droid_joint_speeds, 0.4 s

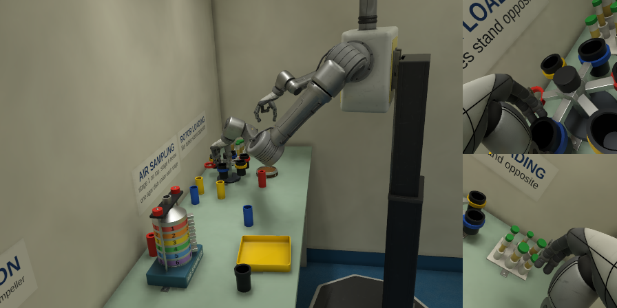R joints 31 72 -53 118 36 -52 57, 599 -350 1052, -1 0 -100, 99 15 -1, 64, tips 12 11 134, 26 91 136, 7 91 136, -11 43 71. L joints 38 22 -56 86 17 -61 48, 674 36 934, 0 -1 -100, -95 32 0, 47, tips 13 -19 134, 26 -81 135, 7 -82 136, -12 -47 60. Torso joints 924. Base. Camera -153 1537 1589, 43 -84 -33, -90 -44 -8

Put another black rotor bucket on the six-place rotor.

[0.00, 0.00, 0.00, 0.01, 0.00, -0.01, 0.00, 0.39, 0.000, 0.000, 0.000, 0.000, 0.000, 0.000, 0.000, 0.000, 0.000, 0.000, 0.000, 0.000, -0.05, 0.17, 0.10, 0.38, 0.04, -0.26, 0.04, 0.42, -0.003, 0.023, 0.000, 0.000, -0.023, 0.000, 0.000, -0.022, 0.001, 0.000, 0.005, 0.012, 0.000, 0.000, 0.000, 0.000]
